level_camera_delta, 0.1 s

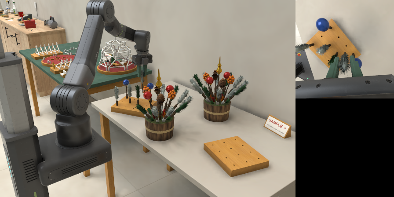R -50 553 1681, -6 100 7, 87 2 50, 25. Base. Camera 756, -1 39 92, 100 3 0

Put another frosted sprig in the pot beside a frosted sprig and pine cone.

R505462468485494497498 B500500500
